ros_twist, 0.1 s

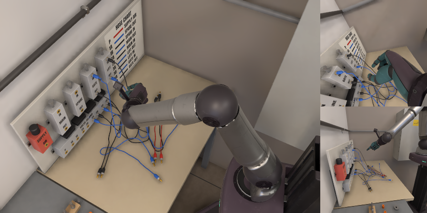R 583 -218 313, 69 -38 -61, -48 -88 1, 13, tips 15 27 125, 15 66 126, 6 43 74, -10 40 66, -21 39 59. Base. Camera 245 507 1280, 16 -57 -80, -96 -27 0

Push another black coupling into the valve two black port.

twist: {linear: {x: 0.000, y: 0.000, z: 0.000}, angular: {x: 0.00, y: 0.00, z: 0.00}}
gripper: {position: 0.013}
thumb: {thumb_x: 0.000, thumb_y: 0.000, thumb_z: 0.000}
index: {index_x: 0.000, index_y: 0.000, index_z: 0.000}
middle: {middle_x: 0.000, middle_y: 0.000, middle_z: 0.000}
ring: {ring_x: 0.000, ring_y: 0.000, ring_z: 0.000}
little: {little_x: 0.000, little_y: 0.000, little_z: 0.000}
cmd_vel: {linear: {x: 0.000, y: 0.000}, angular: {z: 0.00}}
